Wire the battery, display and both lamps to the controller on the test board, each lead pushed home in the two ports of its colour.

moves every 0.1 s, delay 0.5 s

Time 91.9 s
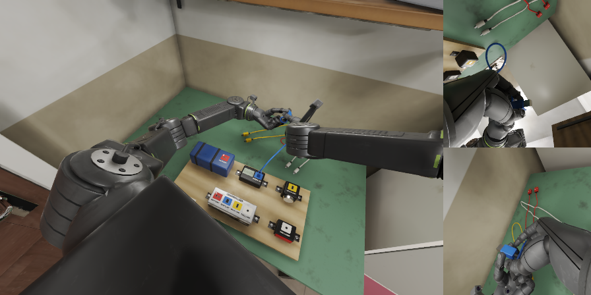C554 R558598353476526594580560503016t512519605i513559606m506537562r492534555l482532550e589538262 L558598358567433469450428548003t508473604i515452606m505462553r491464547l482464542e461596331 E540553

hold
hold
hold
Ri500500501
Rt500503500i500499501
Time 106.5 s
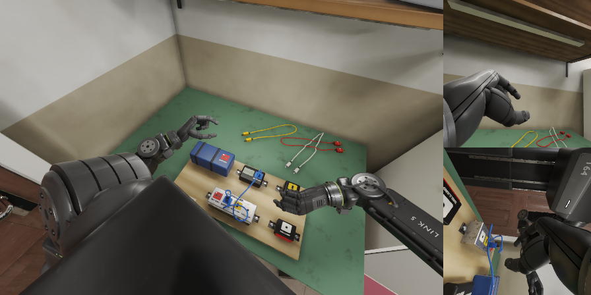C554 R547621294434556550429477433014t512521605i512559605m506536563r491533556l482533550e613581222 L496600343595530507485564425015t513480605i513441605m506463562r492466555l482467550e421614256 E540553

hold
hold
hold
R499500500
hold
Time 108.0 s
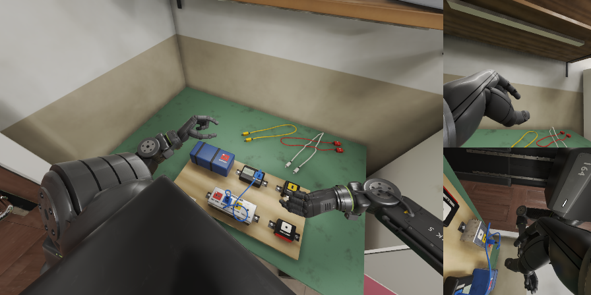C554 R547620292437557553426479435014t512521605i512559605m506536563r491533556l482533550e615580218 L496600343595530507485564425015t513480605i513441605m506463562r492466555l482467550e421614256 E540553

R457519484499491482500
R461522488499493486500
R469523493
R478522498
R488516500
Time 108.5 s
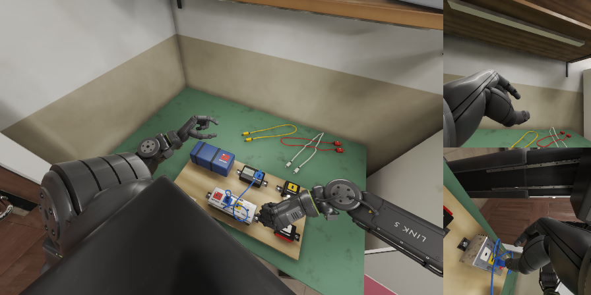C554 R531627285450574544434500425014t512521605i512559605m506536563r491533556l482533550e613575229 L496600343595530507485564425015t513480605i513441605m506463562r492466555l482467550e421614256 E540553

hold
hold
hold
hold
R500506499t500503500i500497500
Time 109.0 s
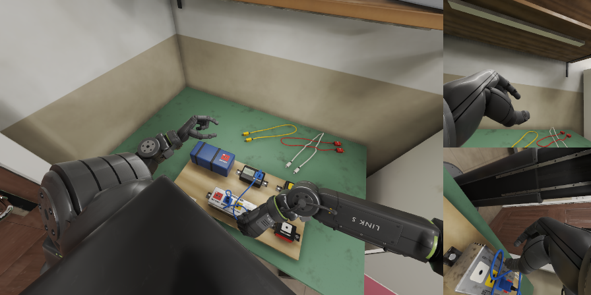C554 R518636282458582540440508420014t512521605i512559605m506536563r491533556l482533550e606573244 L496600342595530507485564425015t513480605i513441605m506463562r492466555l482467550e421614256 E540553

R500511499t500505500i500495500
R500515499t500505500i500495500
R500515498t500505500i500494500
Rt500505500i501494500
R500506498t500505500i501494500
Rt500505500i501494500
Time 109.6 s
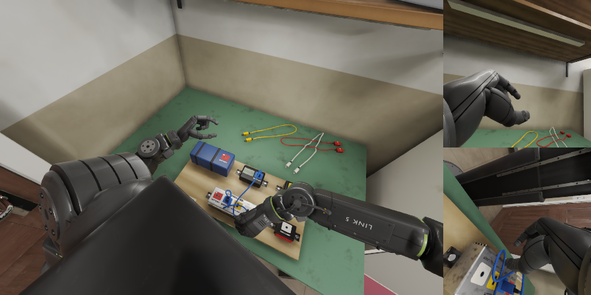C554 R517638282458582540440508420013t513521605i512558605m506536563r491533556l482533550e605574245 L496600343595530507485564425015t513480605i513441605m506463562r492466555l482467550e421614256 E540553

Rt500505500i501494500
Rt500505500i501494500
Rt500506499i501493498
Rt500507500i501492498
Rt500507499i500496499
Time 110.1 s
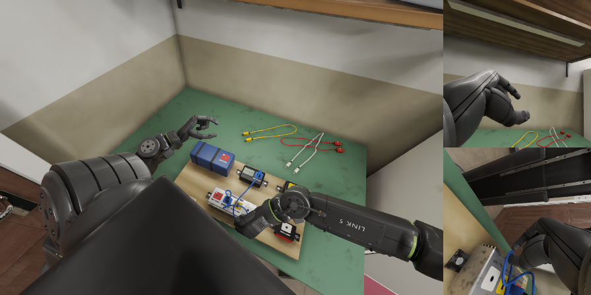C554 R517643282458582540440508420001t513529605i513549606m506536563r491533556l482533550e604577244 L496600343595530507485564425015t513480605i513441605m506463562r492466555l482467550e421614256 E540553

Rt500510497i501491497m500500499r500500499
Rt501515495i503484494m500500497r500500498l500500498
Rt502518493i504481492r500500497l501500498
Rm500500497
R500498499i503482493m500500498r500500498l501500498
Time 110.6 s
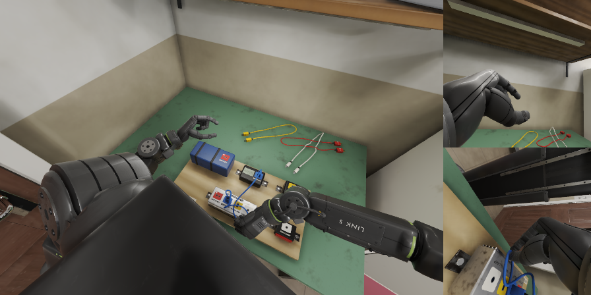C554 R517643282458582540440508420000t513531606i514545606m506536563r491533556l482533550e604578244 L496600343595530507485564425015t513480605i513441605m506463562r492466555l482467550e421614256 E540553

R500493499499504501500t501512496i502488496m500500499r500500499l500500499
R500487499497509502500t500500498i500501499m500500502r500500501l500500501
R500486499494515503500t500492499i499510500m500500504r500501503l500500503e507490495
R499487499492520504500t500491498i499513499e508490494
R500490499491522504500t501491499i499514498r500500502e508491493
R500491499490523504500t500496500i499506499e508495491
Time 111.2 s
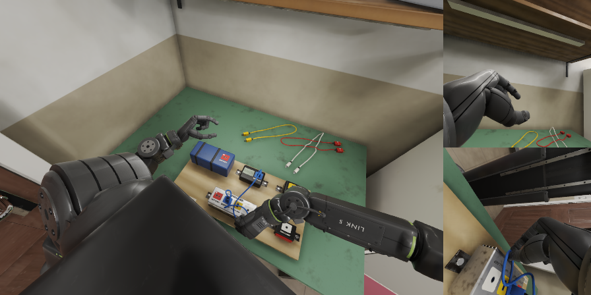C554 R517643282458582540440508420000t512532606i514545606m506536559r492533553l483533548e604578245 L496600343595530507485564425015t513480605i513441605m506463562r492466555l482467550e421614256 E540553

R501491500490523505500t500499500e508494491
R502492501491524505500t500501500i500498501e508492492
R503493502491524505500e507491493
R504495502491524505500e506490495
R504496503490524505500e505489497
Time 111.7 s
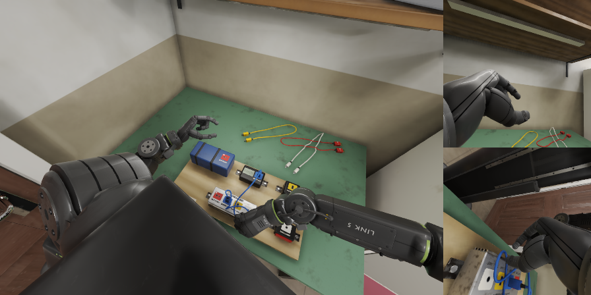C554 R517639282463583541426501433010t513524604i513555605m506536562r492534555l482533550e606575243 L496600343595530507485564425015t513480605i513441605m506463562r492466555l482467550e421614256 E540553

R505498503490523504500e504488499
R505498503490523504500e504490498
R505499503491523504500e505498493
R505499503491524505500
R505499503491524505500
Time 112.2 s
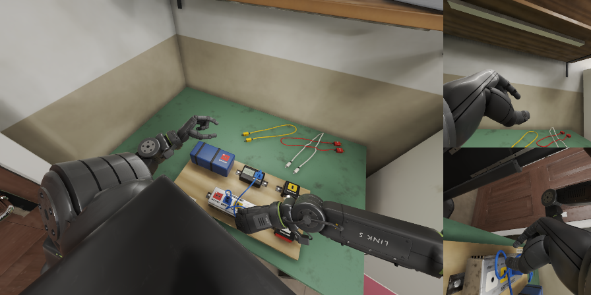C554 R518636283471587541409488460011t513523604i513556605m506536563r492533556l482533550e609572240 L496600343595530507485564425015t513480605i513441605m506463562r492466555l482467550e421614256 E540553

R505499503490524505500
R506499504491523504500
R505500503493517503500
hold
hold
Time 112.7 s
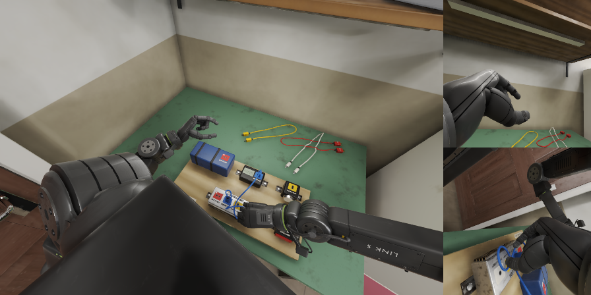C554 R521636284479590537402480492011t513523604i513556605m506536563r492533556l482533550e611569238 L496600343595530507485564425015t513480605i513441605m506463562r492466555l482467550e421614256 E540553

hold
hold
hold
R501505495e499510491
R503510492e498516485
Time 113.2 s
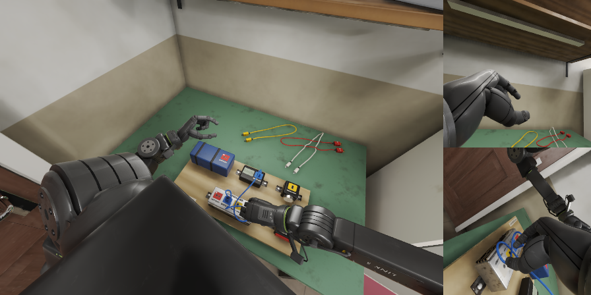C554 R523636286483593532405476520010t513523604i513555605m506536563r492533556l482533550e611580229 L496600343595530507485564425015t513480605i513441605m506463562r492466555l482467550e421614256 E540553

R503516492e497518485
R502518494e497514490
R501514497e497508496
Re498504499
hold
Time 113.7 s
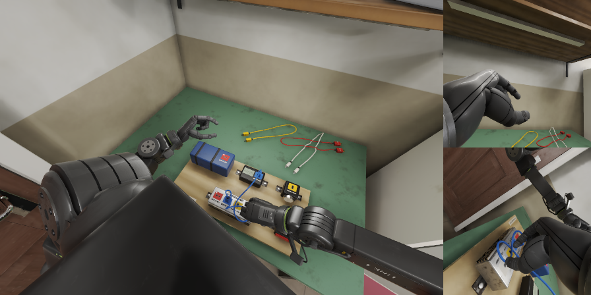C554 R523637285483593532405476521010t513523604i513555605m506536563r492533556l482533550e611581228 L496600343595530507485564425015t513480605i513441605m506463562r492466555l482467550e421614256 E540553

hold
hold
hold
Rt500504500i500495500
hold
